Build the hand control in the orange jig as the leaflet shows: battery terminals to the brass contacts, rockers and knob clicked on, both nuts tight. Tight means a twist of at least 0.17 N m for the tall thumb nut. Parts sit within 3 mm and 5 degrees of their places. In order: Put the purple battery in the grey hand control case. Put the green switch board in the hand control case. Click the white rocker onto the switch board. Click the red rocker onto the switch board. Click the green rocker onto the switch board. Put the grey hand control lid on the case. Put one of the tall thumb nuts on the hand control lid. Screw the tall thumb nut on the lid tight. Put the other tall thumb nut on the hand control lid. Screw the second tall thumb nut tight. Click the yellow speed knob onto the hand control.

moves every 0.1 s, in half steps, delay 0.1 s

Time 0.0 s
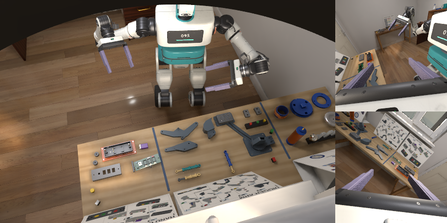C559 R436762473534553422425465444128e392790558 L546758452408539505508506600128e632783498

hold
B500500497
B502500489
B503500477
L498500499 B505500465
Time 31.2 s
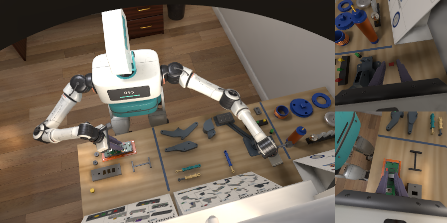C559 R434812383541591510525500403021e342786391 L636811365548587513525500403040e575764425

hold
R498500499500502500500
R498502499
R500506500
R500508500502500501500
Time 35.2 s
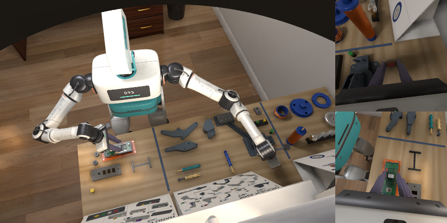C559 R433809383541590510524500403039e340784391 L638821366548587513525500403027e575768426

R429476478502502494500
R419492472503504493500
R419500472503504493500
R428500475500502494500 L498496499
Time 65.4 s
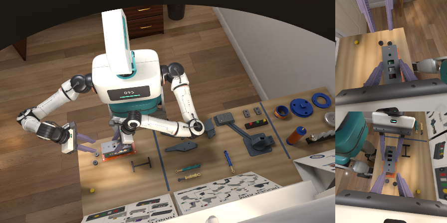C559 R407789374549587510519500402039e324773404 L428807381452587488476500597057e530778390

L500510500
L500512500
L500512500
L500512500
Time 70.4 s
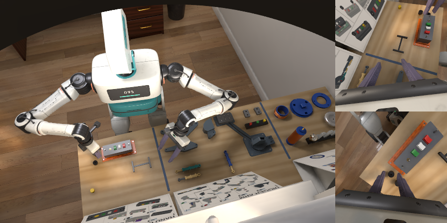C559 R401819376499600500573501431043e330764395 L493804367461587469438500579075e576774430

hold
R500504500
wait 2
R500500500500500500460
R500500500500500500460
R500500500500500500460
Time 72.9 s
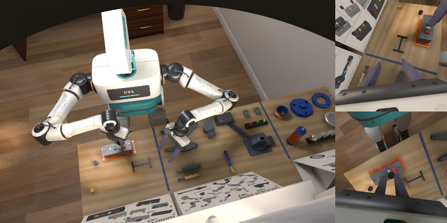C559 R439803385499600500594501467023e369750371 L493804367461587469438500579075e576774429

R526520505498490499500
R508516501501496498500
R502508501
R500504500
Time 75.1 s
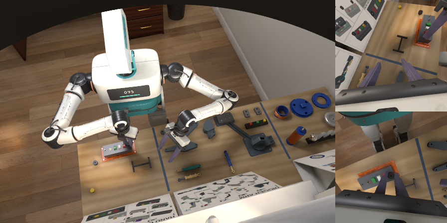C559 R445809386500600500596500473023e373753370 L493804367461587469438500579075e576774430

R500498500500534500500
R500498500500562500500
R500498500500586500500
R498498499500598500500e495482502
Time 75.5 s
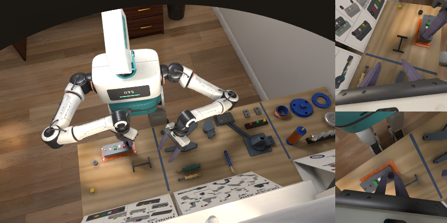C559 R445809386500600500581500442023e372752370 L493804367461587469438500579075e576774430

R498498499500600500500
R498500499500600500500
R500500500500600500500
R500500500500600500500
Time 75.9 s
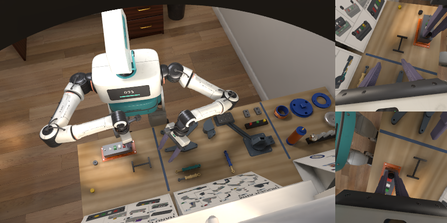C559 R445809386500600500519500402023e372749371 L493804367461587469438500579075e576774430

R500500500500600500500
R500500500500600500500
R500500500500600500500
R500498500500600500500e499478504
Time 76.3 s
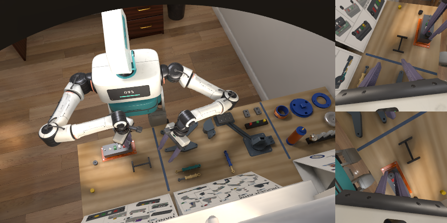C559 R445809386500600500446500416023e371747371 L493804367461587469438500579075e576774430

R500498500500600500500
R500498500500600500500
R497500501499600502500
R500500500499600502500
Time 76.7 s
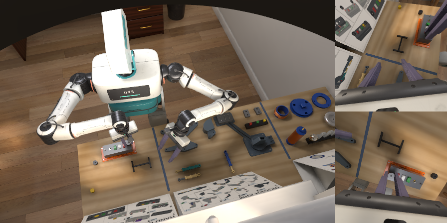C559 R445809386501600500403501476023e371743372 L493804367461587469438500579075e576774430

R500498500500600500500
R500498500500600500500
R500498500500600500500
R500500500501600503500
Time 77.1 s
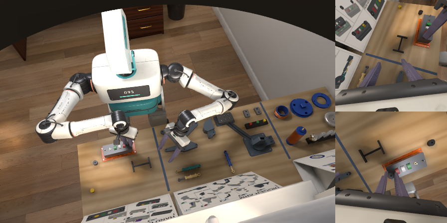C559 R445809386501600500413501549023e371740372 L493804367461587469438500579075e576774430

R500500500501592503500
R500498500500558500500
hold
hold
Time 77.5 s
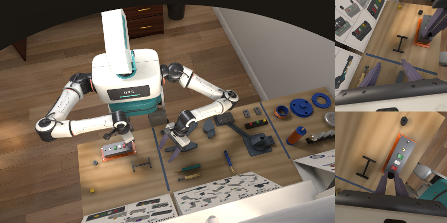C559 R445809386500600500450500587023e371738373 L493804367461587469438500579075e576774430

hold
R500500500500500500510
R500500500500500500508
hold
hold
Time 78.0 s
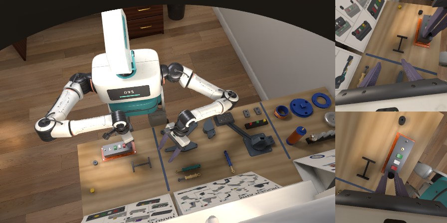C559 R445809386500600500450500587034e371738373 L493804367461587469438500579075e576774430

R500500500500492500500
R500500500500478500500
R500500500500454500500
R500500500500422500500
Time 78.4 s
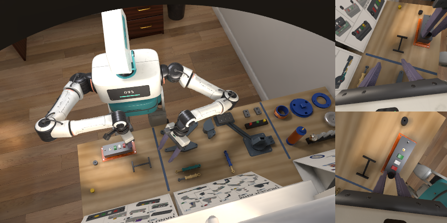C559 R445809386500600500440500580031e371739373 L493804367461587469438500579075e576774430

R500500500500402500500e501508498
R500500500500396500500
R500500500500394500500
R500500500500394500500
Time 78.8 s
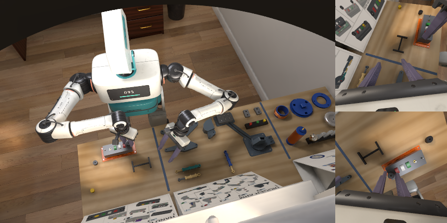C559 R445809386500600500402500520031e371742372 L493804367461587469438500579075e576774430

R500500500500394500500
R500500500500394500500
R500500500498394499500
R500500500500394500500
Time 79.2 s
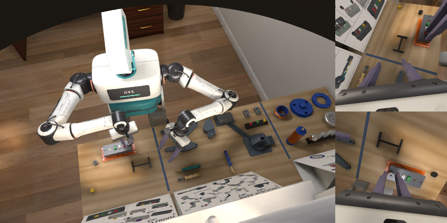C559 R445809386500600500418500443031e371746371 L493804367461587469438500579075e576774430

R500500500500394500500
R500500500500394500500
R500500500500394500500e503508499
R500500500500394500500
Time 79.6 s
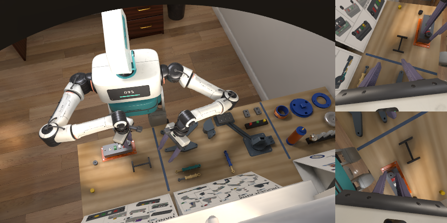C559 R445809386500600500484500401031e372749371 L493804367461587469438500579075e576774430

R500500500500394500500
R500500500500394500500
R500500500500394500500
R500500500500394500500
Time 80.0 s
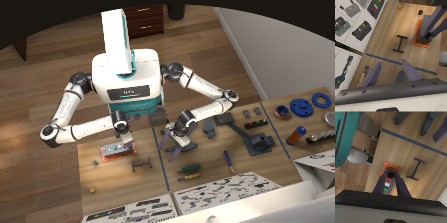C559 R445809386500600500560500420031e372751370 L493804367461587469438500579075e576774430

R500502500500394500500
R500500500500394500500
R500500500500394500500e500502500
R500500500499396502500
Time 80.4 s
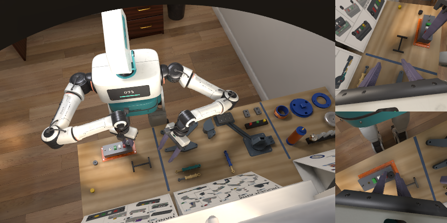C559 R445809386500600500599500487031e372754370 L493804367461587469438500579075e576773430

R500500500499396502500
R500500500500394500500
R500500500500394500500e496496500
R500500500500394500500e499480502
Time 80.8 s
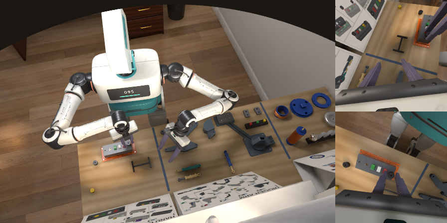C559 R445809386500600500578500562031e372754370 L493804367461587469438500579075e576774430

R500500500500394500500
R500500500500394500500
R500500500500418500500
R500500500500460500500
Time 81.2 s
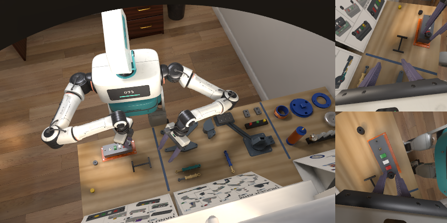C559 R445809386500600500512500599031e372754370 L493804367461587469438500579075e576774430

hold
hold
R500500500500516500484
R500500500500534500500
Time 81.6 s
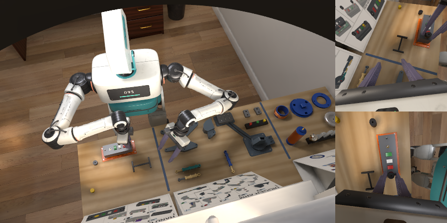C559 R445809386500600500503500600031e372754370 L493804367461587469438500579075e576774430

R500500500500564500500
R500500500500592500500e499482502
R500500500500604500500
R500500500500606500500
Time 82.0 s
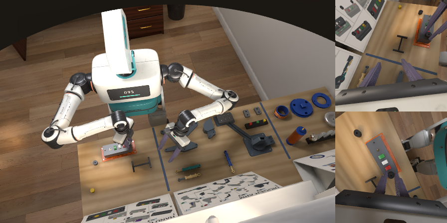C559 R445809386500600500555500584024e372752371 L493804367461587469438500579075e576774430

R500500500500606500500
R500500500500606500500
R500500500500606500500
R500500500500606500500
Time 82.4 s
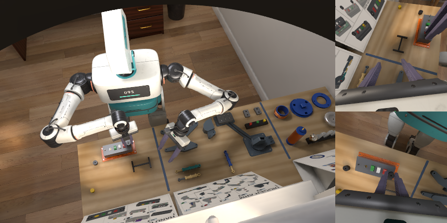C559 R445809386500600500598500519024e372750371 L493804367461587469438500579075e576774430

R500500500500606500500
R498500499500606500500e497480503
R498500499500606500500
R500500500500606500500
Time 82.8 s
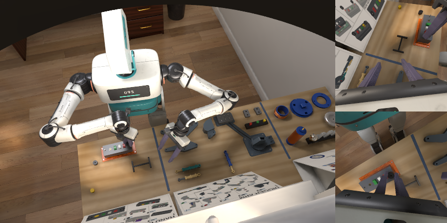C559 R445809386500600500582500442024e371746371 L493804367461587469438500579075e576774430

R500500500500606500500
R500500500500606500500
R500500500500606500500
R500500500500606500500
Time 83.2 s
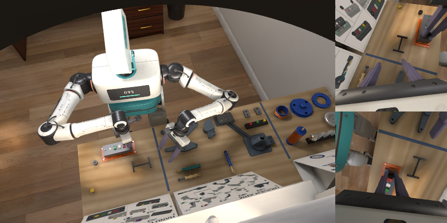C559 R445809386500600500515500401024e371744372 L493804367461587469438500579075e576774430

R500500500500606500500e499480504
R500500500500606500500
R500500500500606500500
R500500500500606500500
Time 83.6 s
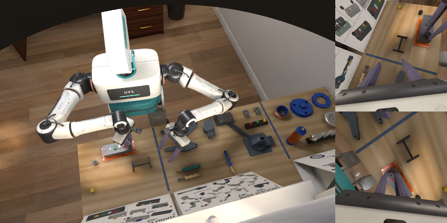C559 R445809386500600500440500420024e371740372 L493804367461587469438500579075e576774430

R500500500500606500500
R500500500500606500500
R500500500500606500500e500476506
R500500500500606500500
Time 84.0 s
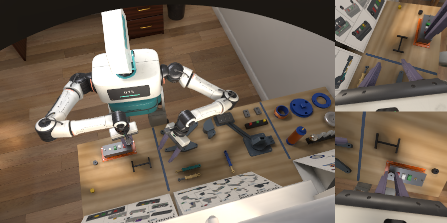C559 R445809386500600500401500488024e371736373 L493804367461587469438500579075e576773430

R500500500500606500500
R499500502500606500500
R499500502500606500500
R500500500500600500500
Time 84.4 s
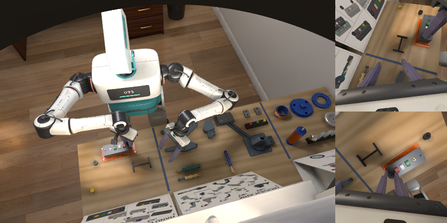C559 R445809386500600500422500563024e371732375 L493804367461587469438500579075e576773430

R500500500500562500500
R500500500500522500500
hold
hold
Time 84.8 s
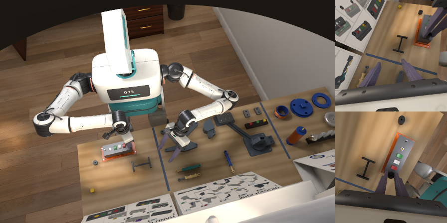C559 R445809386500600500451500587024e371731375 L493804367461587469438500579075e576773430

R500500500500500500510
R500500500500500500507
hold
hold
R500500500500496500500
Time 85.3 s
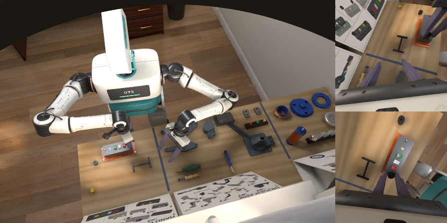C559 R445809386500600500451500587031e371731375 L493804367461587469438500579075e576773430

R500500500500484500500
R500500500500468500500
R500500500500438500500
R500500500500410500500e503512497
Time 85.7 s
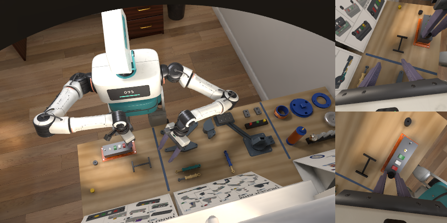C559 R445809386500600500430500571031e371733374 L493804367461587469438500579075e576773430

R500500500500396500500
R500500500500394500500
R500500500500394500500
R501500498500394500500
